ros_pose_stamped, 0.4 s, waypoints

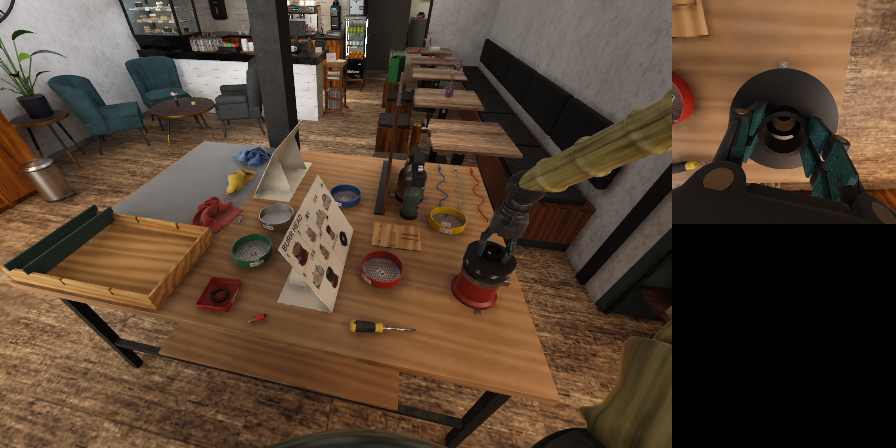R 580 -654 202, 0 0 -100, -72 -70 0, 55. Base. Head -16 40. Camera 133 -25 817, 74 -21 -64, -27 -96 0
pose: {position: {x: 0.5804, y: -0.6540, z: 0.2024}, orientation: {x: 0.921, y: -0.388, z: 0.003, w: 0.001}}
gripper: {position: 0.0551}
base: {forward: 0.0000, left: 0.0000, turn_left: 0.000}
head: {pan: -0.278, tilt: 0.698}

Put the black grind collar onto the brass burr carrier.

pose: {position: {x: 0.5809, y: -0.6536, z: 0.1940}, orientation: {x: 0.922, y: -0.388, z: 0.004, w: 0.002}}
gripper: {position: 0.0454}
base: {forward: -0.0001, left: 0.0000, turn_left: 0.000}
head: {pan: -0.277, tilt: 0.697}
